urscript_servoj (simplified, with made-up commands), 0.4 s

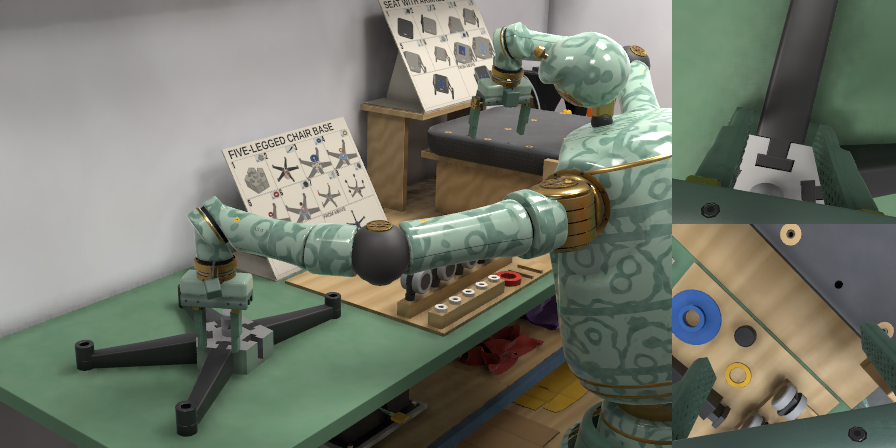R joints 156 62 -114 115 148 -123 132, 477 -330 274, 18 -15 -97, -64 -77 0, 110. L joints 98 59 -80 59 120 -110 -32, 592 529 63, 0 1 -100, 92 39 0, 47. Torso joints 177. Base. Camera -337 1619 758, 51 -80 -32, -84 -54 0
right: servoj([2.7177, 1.0747, -1.9823, 2.0113, 2.5830, -2.1481, 2.2957])
right: rq_move(0)
left: servoj([1.7183, 1.0374, -1.3998, 1.0320, 2.1004, -1.9223, -0.5560])
left: rq_move(147)
set_torso([0.177])
set_base([0.000, 0.000, 0.0000])

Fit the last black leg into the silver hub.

right: servoj([2.7200, 1.0739, -1.9822, 2.0106, 2.5855, -2.1498, 2.2965])
left: servoj([1.8660, 1.0713, -1.4476, 1.2533, 2.2407, -2.0914, -0.4440])
